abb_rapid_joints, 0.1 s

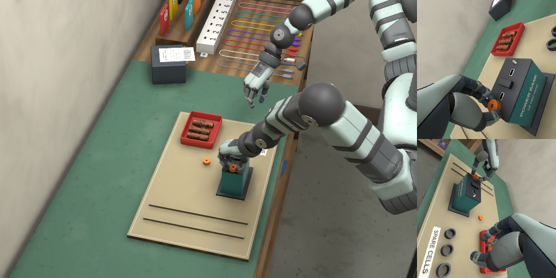R joints 148 48 26 118 22 -19 -75, 463 -197 998, -1 0 -100, 58 81 0, 13, tips 12 22 104, 13 57 106, 6 37 62, -8 34 55. L joints 141 8 34 120 21 11 -13, 480 44 964, 0 -1 -100, -92 40 -1, 15, tips 13 -26 104, 20 -54 105, 5 -52 105, -8 -34 52. Torso joints 721. Base. Camera 265 1357 2236, 16 -73 -66, -97 -23 2
T_ROB_R: MoveAbsJ [147.8,48.3,25.8,117.6,21.7,-18.8,-74.7], vmax, fine, tool0;
T_ROB_R: g_MoveTo 12.7;
T_ROB_R: Set_thumb [12.5,21.5,104.2];
T_ROB_R: Set_index [12.9,56.9,105.5];
T_ROB_R: Set_middle [5.6,36.8,62.1];
T_ROB_R: Set_ring [-8.2,33.8,55.0];
T_ROB_L: MoveAbsJ [140.7,8.4,33.9,120.1,20.9,11.0,-12.8], vmax, fine, tool0;
T_ROB_L: g_MoveTo 14.6;
T_ROB_L: Set_thumb [12.7,-25.7,103.6];
T_ROB_L: Set_index [19.8,-53.9,104.9];
T_ROB_L: Set_middle [4.6,-51.9,104.9];
T_ROB_L: Set_ring [-8.3,-34.1,52.0];
Set_torso [721.1];
Set_base [0.0,0.0,0.0];

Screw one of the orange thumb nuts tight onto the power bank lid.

T_ROB_R: g_MoveTo 12.1;
T_ROB_R: Set_thumb [12.6,21.8,104.3];
T_ROB_R: Set_index [12.9,56.8,105.5];
T_ROB_R: Set_middle [5.5,36.1,61.7];
T_ROB_R: Set_ring [-8.2,33.8,55.1];
T_ROB_L: MoveAbsJ [138.6,14.5,30.4,117.0,9.0,3.4,-37.8], vmax, fine, tool0;
T_ROB_L: g_MoveTo 0.0;
T_ROB_L: Set_thumb [13.4,-36.6,100.4];
T_ROB_L: Set_index [18.9,-47.1,103.0];
T_ROB_L: Set_middle [4.4,-45.3,102.6];
T_ROB_L: Set_ring [-8.3,-34.1,50.5];
Set_base [-0.2,-0.1,0.0];
